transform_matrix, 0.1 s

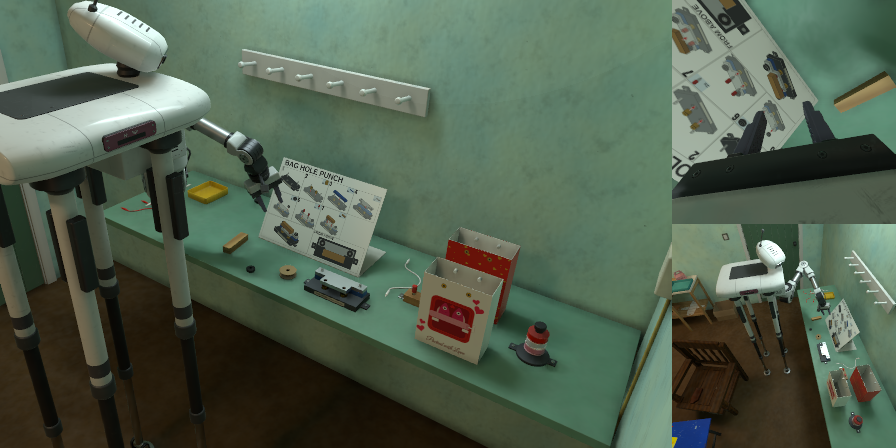R 614 -80 934, 35 -9 -93, -81 46 -36, 52. Base. Camera -726 -1129 1834, 75 44 -50, 53 -85 4
matrix: -0.460 -0.814 0.354 0.614 -0.884 0.458 -0.093 -0.080 -0.087 -0.356 -0.931 0.934; gripper: 0.052
base: 0.000 0.000 0.000

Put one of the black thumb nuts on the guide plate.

matrix: -0.534 -0.767 0.355 0.641 -0.833 0.549 -0.067 -0.020 -0.144 -0.332 -0.932 0.935
